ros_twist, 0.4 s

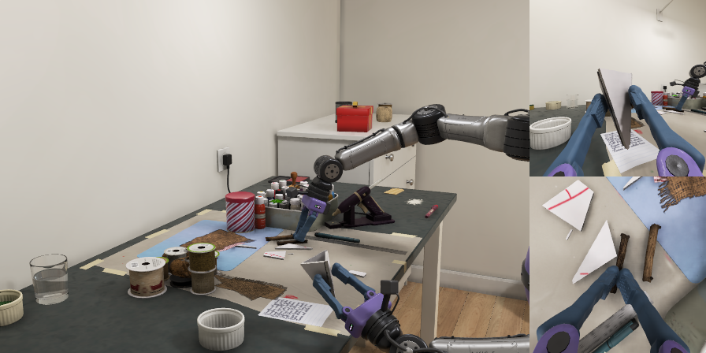R 469 -650 23, 40 -5 -92, -13 -99 0, 0. L 604 -139 113, 38 -81 44, -92 -31 22, 33. Camera 1039 824 550, -30 -93 -22, -95 31 -2

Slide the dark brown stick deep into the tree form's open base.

right_twist: {linear: {x: 0.000, y: 0.000, z: -0.001}, angular: {x: 0.00, y: 0.00, z: 0.00}}
right_gripper: {position: 0.022}
left_twist: {linear: {x: 0.000, y: 0.000, z: 0.000}, angular: {x: 0.00, y: 0.00, z: 0.00}}
left_gripper: {position: 0.033}
